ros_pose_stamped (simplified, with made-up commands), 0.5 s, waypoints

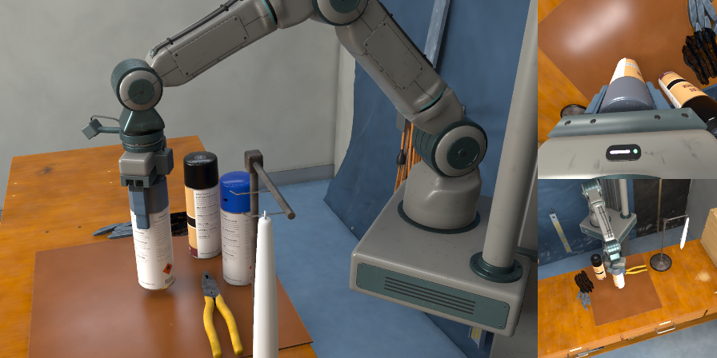R 467 414 1073, 0 1 -100, 36 -93 -1, 66. Camera -126 1104 1575, 42 -79 -45, -89 -46 0
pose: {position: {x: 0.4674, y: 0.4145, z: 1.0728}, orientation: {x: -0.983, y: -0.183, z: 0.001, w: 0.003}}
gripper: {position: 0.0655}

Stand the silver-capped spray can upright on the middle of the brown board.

pose: {position: {x: 0.4649, y: 0.4149, z: 1.0482}, orientation: {x: -0.983, y: -0.183, z: 0.002, w: 0.002}}
gripper: {position: 0.0995}
